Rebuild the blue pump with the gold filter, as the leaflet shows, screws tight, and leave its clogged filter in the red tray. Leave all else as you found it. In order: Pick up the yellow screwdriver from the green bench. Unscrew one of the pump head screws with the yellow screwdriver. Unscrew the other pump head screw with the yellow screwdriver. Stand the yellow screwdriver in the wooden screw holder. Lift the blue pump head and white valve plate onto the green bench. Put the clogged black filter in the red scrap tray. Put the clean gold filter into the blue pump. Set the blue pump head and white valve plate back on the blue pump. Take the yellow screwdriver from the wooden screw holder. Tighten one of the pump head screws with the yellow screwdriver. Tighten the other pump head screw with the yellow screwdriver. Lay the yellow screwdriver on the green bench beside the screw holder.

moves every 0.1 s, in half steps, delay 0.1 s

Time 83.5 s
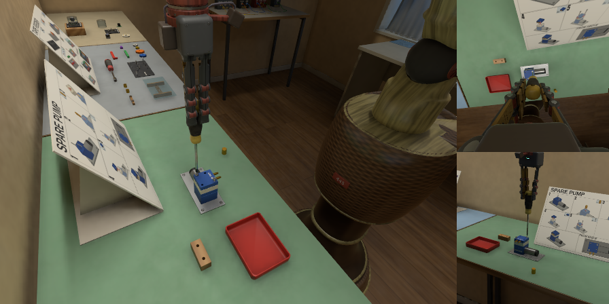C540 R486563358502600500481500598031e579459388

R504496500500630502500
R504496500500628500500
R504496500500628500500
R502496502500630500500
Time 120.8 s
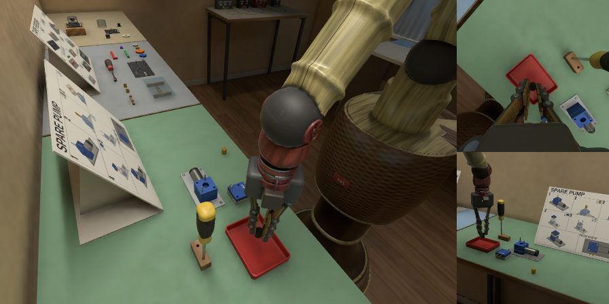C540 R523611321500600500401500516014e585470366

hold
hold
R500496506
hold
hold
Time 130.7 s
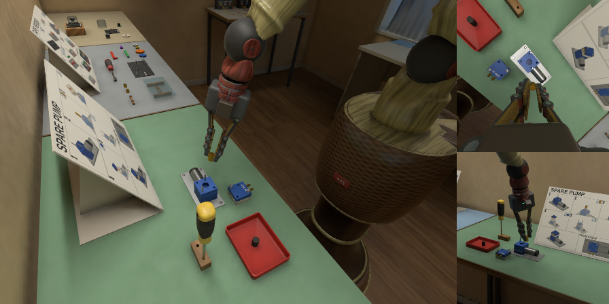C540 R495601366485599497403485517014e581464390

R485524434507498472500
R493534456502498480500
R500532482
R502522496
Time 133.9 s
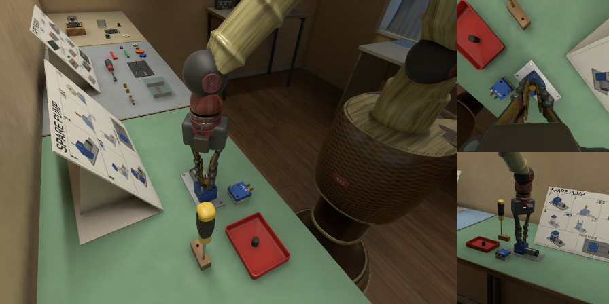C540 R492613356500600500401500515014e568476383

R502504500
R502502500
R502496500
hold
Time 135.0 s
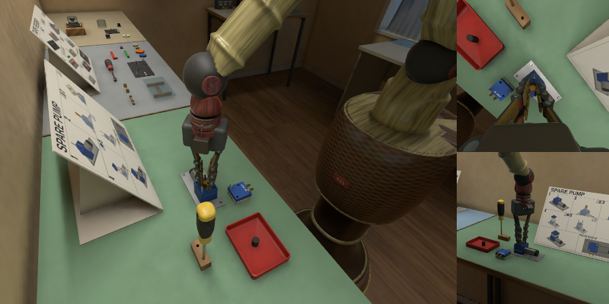C540 R492614356500600500401500515014e568476383

hold
R502496500
hold
hold
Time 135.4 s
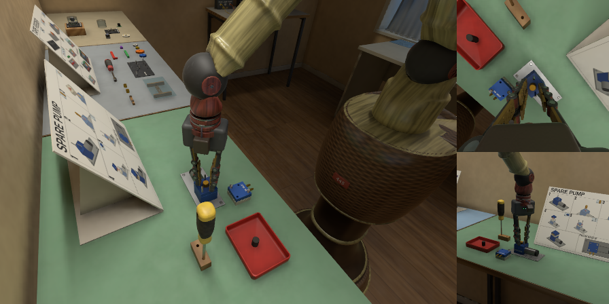C540 R492614356500600500401500515026e568476383

hold
R502486500500502502536
R506472500500506502500
R520456502500520500500
R538450503500540500500
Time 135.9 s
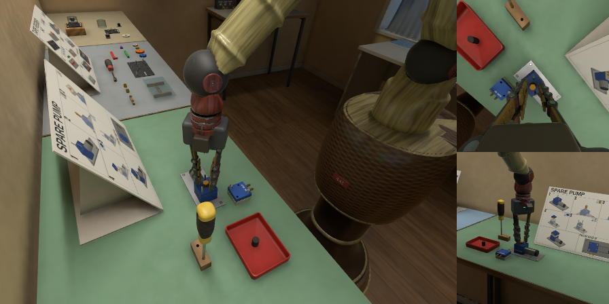C540 R493611356499600500402499518026e571473383

R556460503500564500500
R572482501500580500500
R578514502500588498500
R574534501500584498500
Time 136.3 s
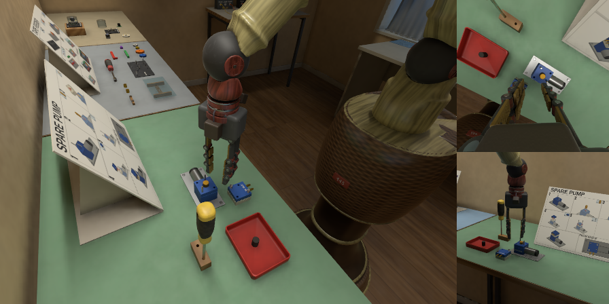C540 R505605356499600500420499560049e580466384

R560542503500566498500
R540532503500546500500
R522516502500524500500
hold
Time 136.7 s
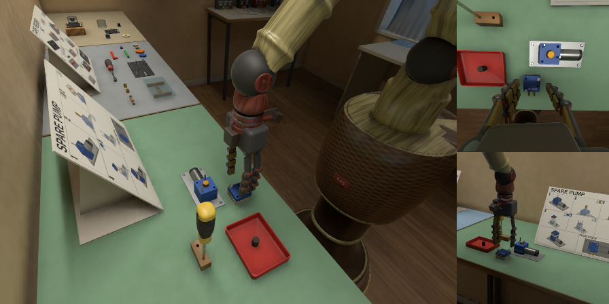C540 R515613357500600500452499588062e582467384

hold
hold
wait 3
R502510502
R502526502
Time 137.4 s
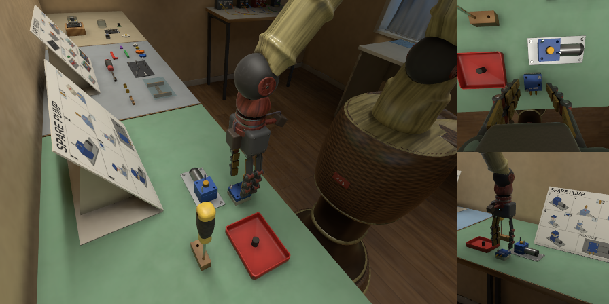C540 R515613357500600500453500588062e581467383

R502544502
R500550502
R500540502
R502524502
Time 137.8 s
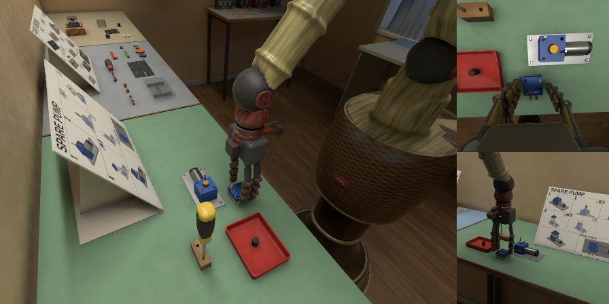C540 R515622357500600501453500588062e576473382

hold
R504500502
hold
hold
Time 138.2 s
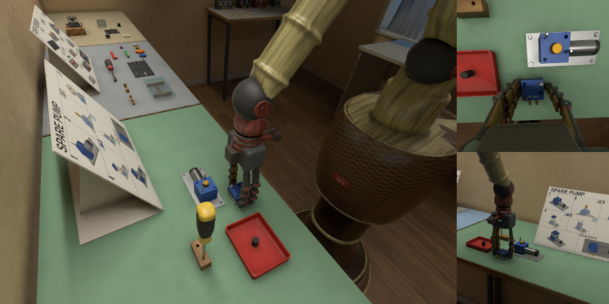C540 R515624357500600500453500588062e576473381

hold
R502498502500500500460
R502496502498500500460
R502496502498500500460
hold
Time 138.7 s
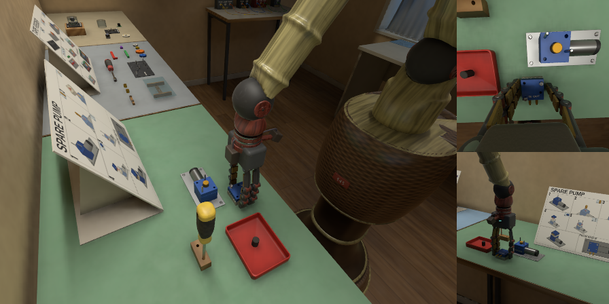C540 R515624357500600500453500588062e576473382

hold
R500498500500500500460
R502498500500500500460
R502498500500500500490
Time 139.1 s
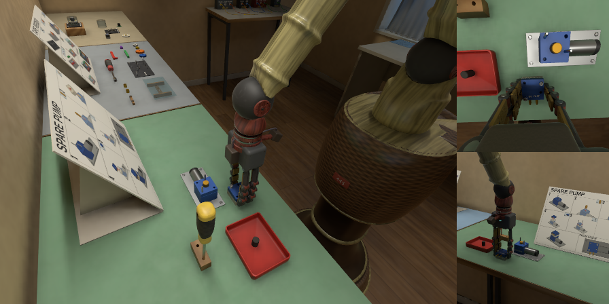C540 R515624357500600500453500588047e576473382

R502498502500500500490
R502498502500500500490
hold
hold
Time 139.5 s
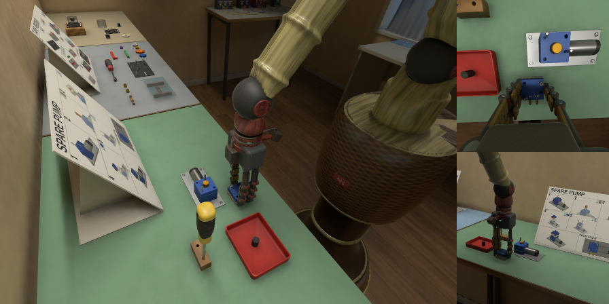C540 R515624357500600500453500588047e576473382

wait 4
R502486502
R502472502
R500442500
R498418500
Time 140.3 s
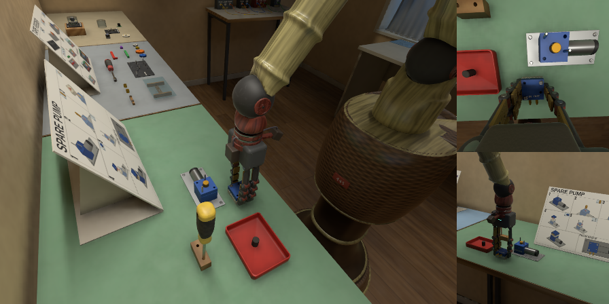C540 R516621357500600500453500588047e579470383

R484408500
R468416499
R438444499
R414470496
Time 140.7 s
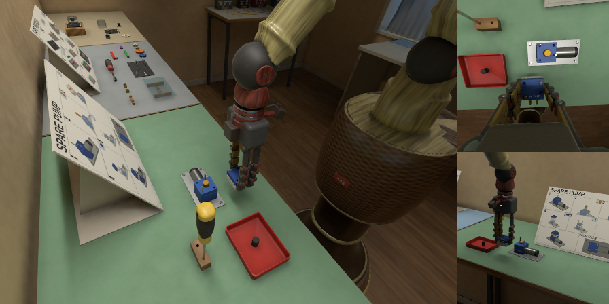C540 R512605356500600500453500588047e582465385

R408496498
R420508498
R450512501
R478508502
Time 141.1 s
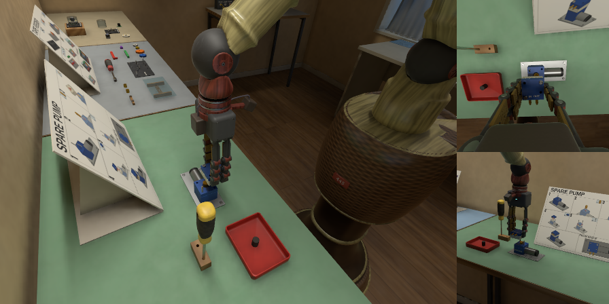C540 R494605356501600500453501588047e571472384

R496502502
hold
hold
hold
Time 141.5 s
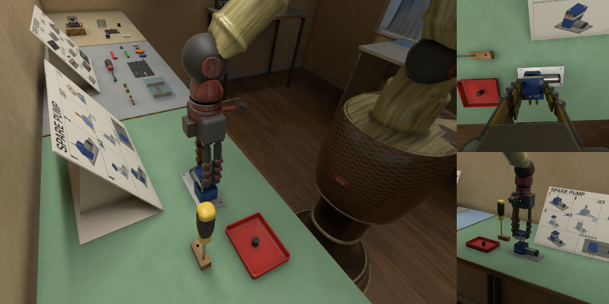C540 R493606356500600500453500588047e571472384

hold
R502496500
hold
R502496498
hold
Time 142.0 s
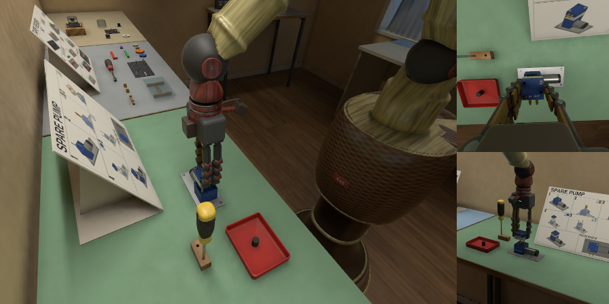C540 R492606356500600500453500588047e571472383

R502496500
hold
hold
hold
hold
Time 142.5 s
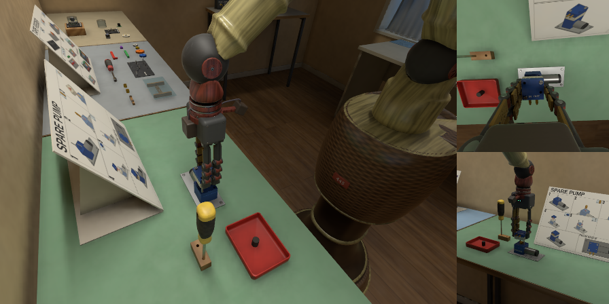C540 R492606356500600500453500588047e571472383

R502500502
R504504502
R504506502
R502506500
R502508500
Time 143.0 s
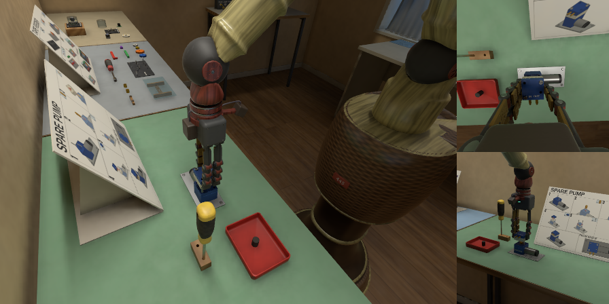C540 R493608356500600500453500588047e570473383

R502510500
R502508502
R502508500
R502508500
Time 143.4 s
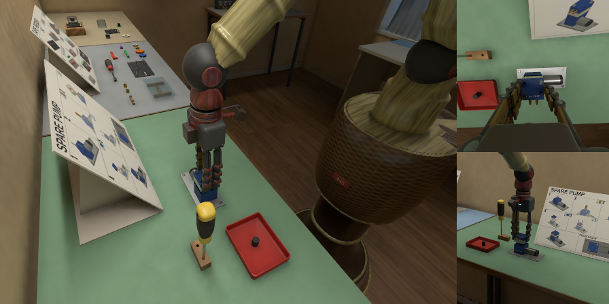C540 R492610356500600500453500588047e569474383

R504508500
R502508502
R502508502
hold
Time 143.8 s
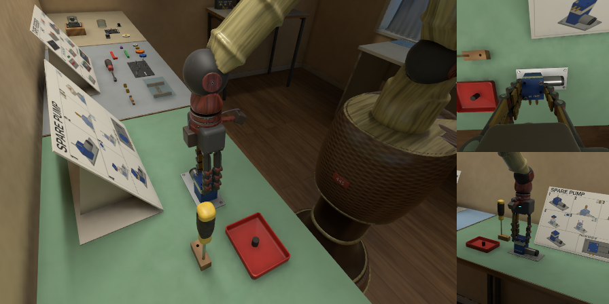C540 R492613356500600500453500588047e568475383

hold
R504500500502500500515
hold
hold
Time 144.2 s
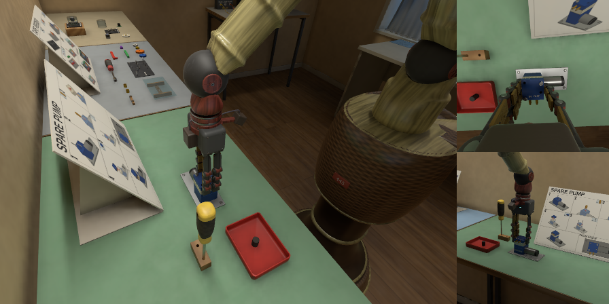C540 R492613356500600500453500588047e568476382

hold
hold
hold
hold
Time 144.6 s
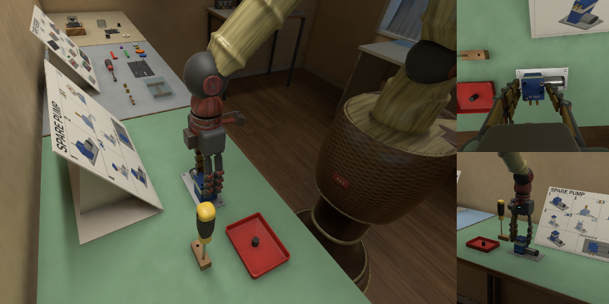C540 R493613356500600501453500588062e568476382

hold
R502484502500500500496
R500470500
R500446498498500502500
R502430492498502504500
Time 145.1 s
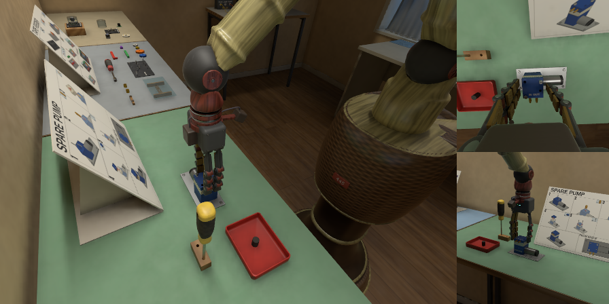C540 R493608355500600500453500588062e570473383

R502410482496502510500
R503402468494500514500
R503398460492500518500
R503398456490500520500
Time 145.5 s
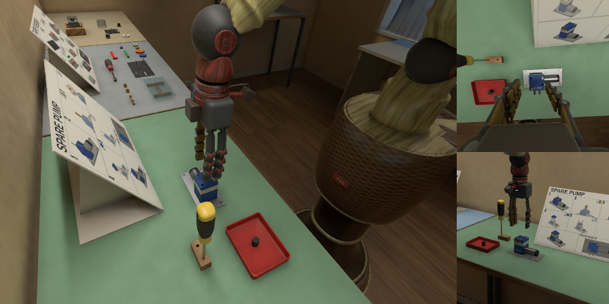C540 R493590350490599496453499588058e581463385

R501396454490500522500
R501396452490500522500
R503402444490500518500
R503414436492500512500
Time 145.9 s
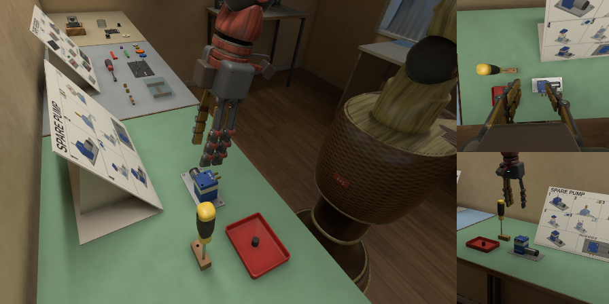C540 R493570340476596489454498589058e594455387

R503432424496500504500
R504456418500500494500
R506492414506500484500
R508528418512500474500
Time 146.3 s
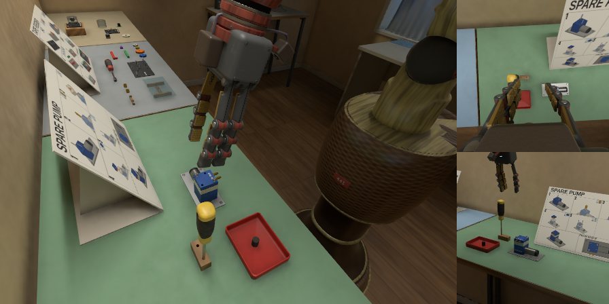C540 R494561324478597489454499589058e593455380

R507552426515500470500
R507560438515500472500
R507550462510500480500
R506532482504500490500
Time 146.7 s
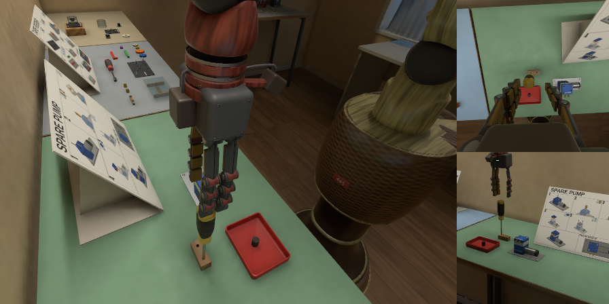C540 R495572310497600500454498589058e580467367

R504510498
hold
R500496504500500500500
hold
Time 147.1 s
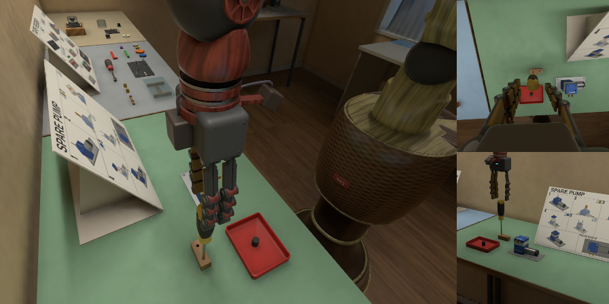C540 R496574310498600500454499589058e578468366

hold
hold
hold
hold
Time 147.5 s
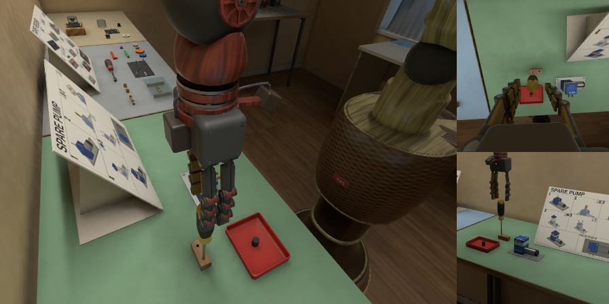C540 R495574309498600501454499589058e578469365

hold
R502496506
hold
hold
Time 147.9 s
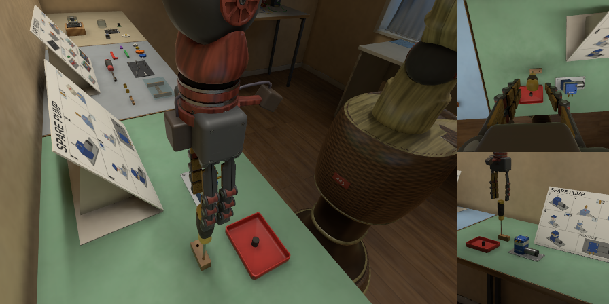C540 R496574310498600501454499589058e578468366

R500496504
hold
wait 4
R502506502
R502520502
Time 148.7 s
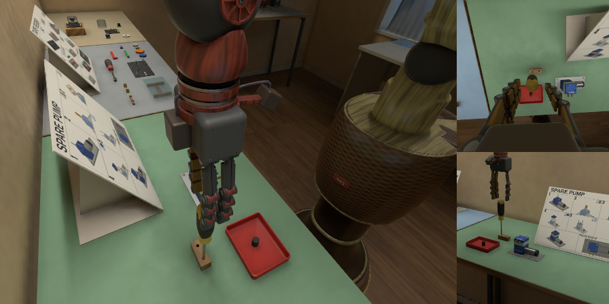C540 R495574310498600501454499589058e578469366

R502536502
R500540502
R500534502
R502520504
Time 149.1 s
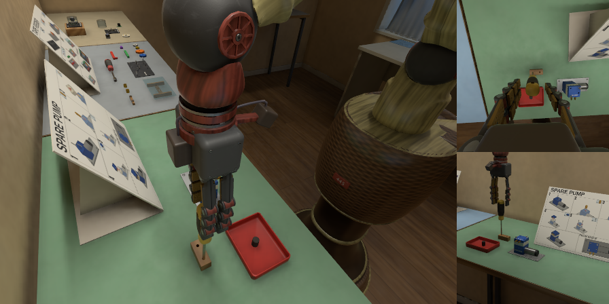C540 R495582310499600501454499589058e576471364

R502506504
hold
hold
R502498502500500502460
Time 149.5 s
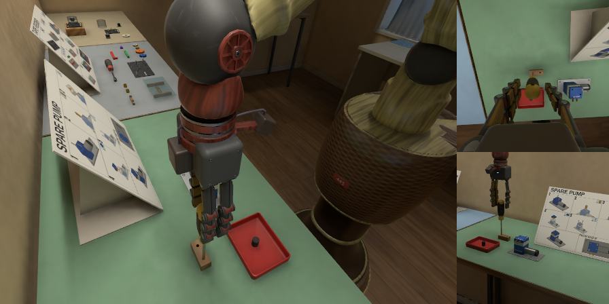C540 R495583310498600501454499589058e576472364

R502498502500500502460
R502496502500500500460
hold
hold
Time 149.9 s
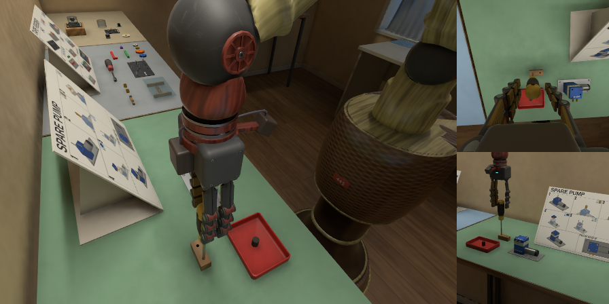C540 R495583309498600501454498589056e576472364

R500498504500500500460
R502496504500500500460
R502496504500500500460
hold
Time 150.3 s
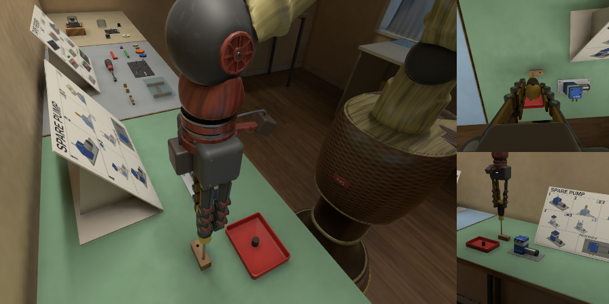C540 R495584310498600501454498589032e576472364

hold
hold
hold
hold
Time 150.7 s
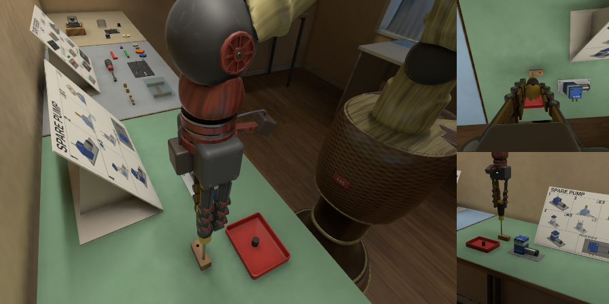C540 R495584310498600501454498589031e576472364

hold
R502484504
R502470504498498500500
R502446506498494500500
R502426512500486500500
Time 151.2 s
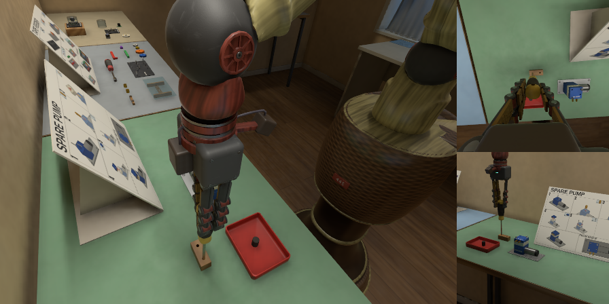C540 R495581310498600501453498588031e578469365

R501434526500466500500
R499446538502444498500
R499454550502426498500
R501456554502416500500
